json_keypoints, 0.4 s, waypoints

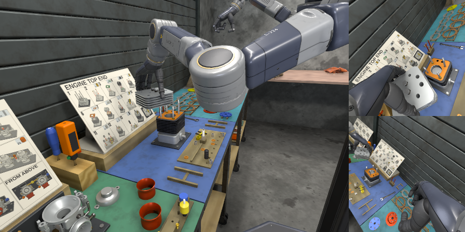R 458 -442 467, -6 16 -98, 94 34 0, 27, tips 16 18 107, 16 76 108, 7 43 74, -10 40 66, -21 39 59. L 600 112 266, -1 -2 -100, -87 49 0, 96, tips 14 11 123, 21 -106 124, 4 -104 125, -12 -105 122, -27 -98 106. Base. Camera 231 735 457, 39 -84 -37, -91 -41 -4
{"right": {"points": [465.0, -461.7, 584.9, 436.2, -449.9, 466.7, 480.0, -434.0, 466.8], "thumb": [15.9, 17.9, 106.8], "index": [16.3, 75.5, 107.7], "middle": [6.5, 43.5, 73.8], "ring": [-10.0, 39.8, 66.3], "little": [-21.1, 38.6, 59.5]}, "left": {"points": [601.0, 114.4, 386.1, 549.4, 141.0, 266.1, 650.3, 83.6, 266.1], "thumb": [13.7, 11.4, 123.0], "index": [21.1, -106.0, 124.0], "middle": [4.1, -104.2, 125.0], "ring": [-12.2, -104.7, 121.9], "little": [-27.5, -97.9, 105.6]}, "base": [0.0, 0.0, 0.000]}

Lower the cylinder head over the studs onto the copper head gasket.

{"right": {"points": [465.0, -462.3, 584.8, 436.0, -450.2, 466.6, 480.0, -434.3, 466.7], "thumb": [15.8, 17.7, 106.9], "index": [16.2, 75.6, 107.7], "middle": [6.5, 43.5, 73.9], "ring": [-10.2, 40.2, 65.7], "little": [-20.8, 38.6, 59.3]}, "left": {"points": [602.8, 50.7, 389.2, 550.5, 62.5, 269.4, 652.7, 32.5, 269.2], "thumb": [15.7, -38.6, 125.0], "index": [19.9, -78.3, 128.7], "middle": [4.1, -85.6, 125.1], "ring": [-12.0, -96.4, 123.2], "little": [-27.3, -98.2, 106.0]}, "base": [0.2, -0.2, 0.000]}
